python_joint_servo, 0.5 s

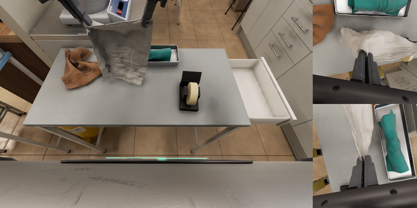R joints 95 17 -82 80 102 -81 -26, 484 32 1040, 0 37 -93, 100 0 0, 2. L joints 92 50 -78 89 108 -90 31, 484 200 1041, 0 -37 -93, -18 -91 36, 3. Torso joints 401. Base. Head 0 62. Camera 104 0 1255, 47 0 -88, 0 -100 0
right.servo_j([1.652, 0.296, -1.427, 1.394, 1.788, -1.407, -0.459])
right.gripper.move(0.002)
left.servo_j([1.603, 0.876, -1.357, 1.556, 1.881, -1.568, 0.542])
left.gripper.move(0.003)
torso.move(0.401)
base.move(0.000, 0.000, 0.000)
head.move(0.002, 1.083)

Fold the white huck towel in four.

right.servo_j([1.721, 0.276, -1.422, 1.302, 1.850, -1.460, -0.511])
right.gripper.move(0.000)
left.servo_j([1.682, 0.799, -1.360, 1.462, 1.888, -1.643, 0.414])
left.gripper.move(0.004)
torso.move(0.400)
head.move(0.005, 1.081)
